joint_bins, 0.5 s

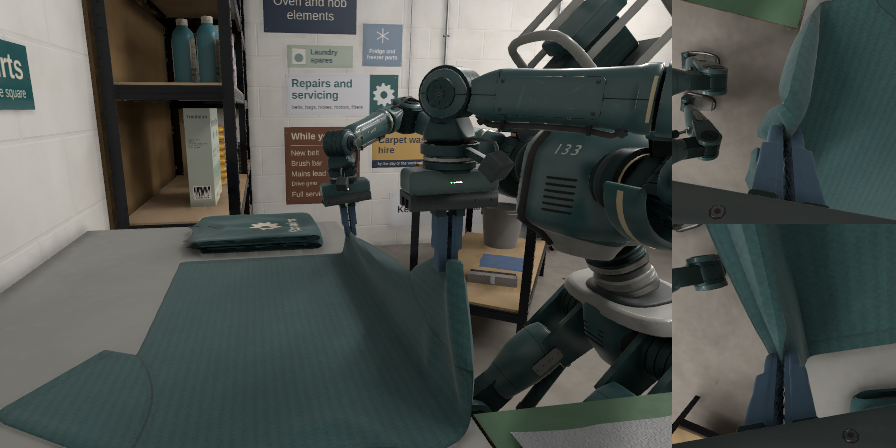R joints 118 44 -121 97 -67 84 -45, 453 -237 870, -13 -2 -99, 99 1 -13, 4. L joints 128 54 -114 104 -66 93 -45, 427 268 962, -3 -1 -100, 100 -1 -3, 4. Torso joints 259. Base. Camera 658 800 1153, -16 -96 -24, -99 16 0

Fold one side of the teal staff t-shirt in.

114 107 132 83 142 144 105 0 105 88 126 52 130 126 90 14 128 128 128 128
